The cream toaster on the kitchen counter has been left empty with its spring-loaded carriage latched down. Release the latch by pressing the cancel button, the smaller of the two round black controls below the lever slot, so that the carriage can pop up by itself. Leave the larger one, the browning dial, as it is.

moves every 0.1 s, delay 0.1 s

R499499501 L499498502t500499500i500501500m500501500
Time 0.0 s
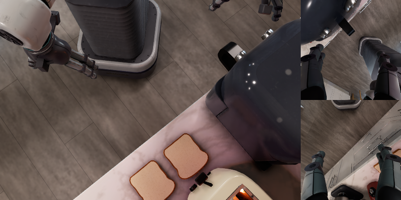C577 R444663309500600500599500489126t500425646i512574647m488574647e368619368 L553651341500600500401500512126t500575645i512426647m488426647e573612434

L493498503498503499500t500494500i500506500m500506500e504504497
L483496505496508497500t500488500i500512500m500512500e510511496
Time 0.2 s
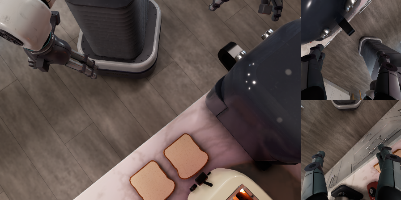C577 R444663309500600500599500489126t500425646i512574647m488574647e368619368 L553651341500600500401500512126t500574646i512427647m488427647e573612434

R499498502 L471495504493515494500t500489500i500511500m500511500e510510495
L460496502491520492500t500490500i500510500m500510500
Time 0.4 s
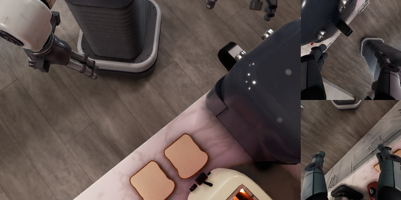C577 R444663309500600500599500489126t500425646i512574647m488574647e368619368 L550651342502600497401502517119t500569646i512433647m488433647e575614434

L454499493490524491500i500504500m500504500
L455505481490526490500t500500501i500500499m500500499
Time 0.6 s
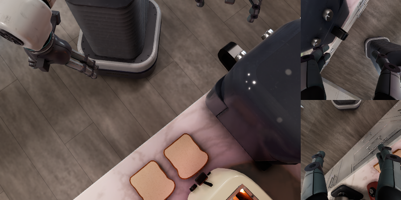C577 R444663309500600500599500489126t500425646i512574647m488574647e368619368 L540650342508599488407512535103t500561646i512440647m488440647e576615433

L459511469490528489500t500497502i500507501m500507501
L468515461491528489500t500502499i500502500m500502500
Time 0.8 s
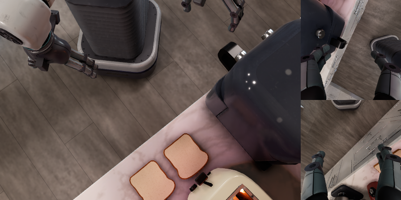C577 R444663310500600500599500489126t500425646i512574647m488574647e368619368 L530652336513597478418523552103t500561646i512441647m488441647e575613430

L476517457493528489500t500499499i500503500m500503500
L482519455493528488500t500487500i500510500m500510500
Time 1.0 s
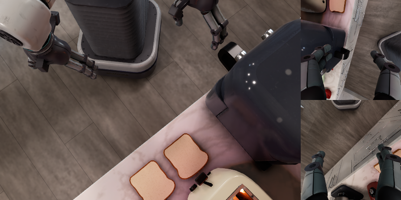C577 R444663309500600500599500489126t500425646i512574647m488574647e369619368 L524655327516594470432533566099t500560647i512444647m488444647e573610423

L487520454494527486500t500498499i500498499m500498499e495500461
L490520453495526486500i500496500m500496500e497504458
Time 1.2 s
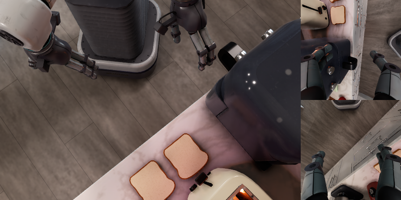C577 R444663309500600500599500489126t500425646i512574647m488574647e369619368 L521660316518591462451541577088t500554647i512448647m488448647e571609416

L492522451496526485500t500506499e493502459
L494521452497525484500e490502462
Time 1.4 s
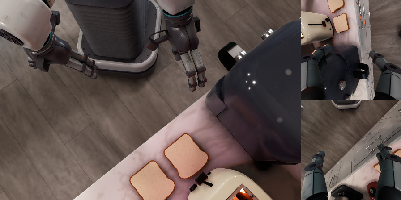C577 R444663309500600500599500489126t500425646i512574647m488574647e368619368 L519664306520588456471548583096t500557646i512444647m488444647e570609407

L496523452498525483500e492509458
L497523453499524482500e492512458
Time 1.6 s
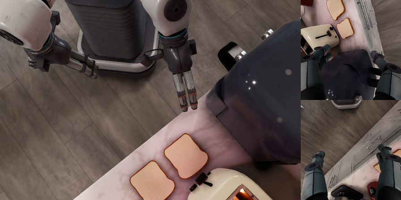C577 R444663309500600500599500489126t500425646i512574647m488574647e368619368 L518669295522584451494551586099t500558646i512443647m488443647e568609399

L498524453500524481500e490514457
L499525453500523480500e490519456
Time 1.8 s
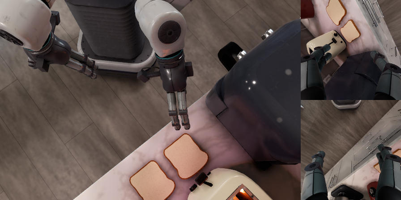C577 R444663309500600500599500489126t500425646i512574647m488574647e368619368 L517675284524581447516550585099t500559646i512442647m488442647e566612390

L499526452501523478500e491526454
L499526454501522478500e490530456
